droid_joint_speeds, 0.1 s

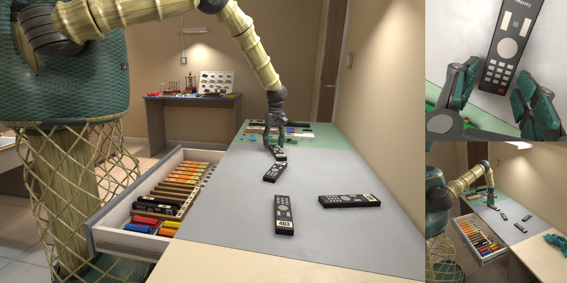R joints 107 -15 20 70 -24 -39 120, 820 130 834, 0 1 -100, -99 -16 0, 57. Torso joints 757. Base. Camera 659 -1016 1214, -10 94 -31, 99 10 -1

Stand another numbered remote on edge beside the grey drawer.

[-0.07, -0.01, -0.02, -0.05, -0.02, 0.02, 0.00, 0.49, 0.004, 0.000, 0.000, 0.00]
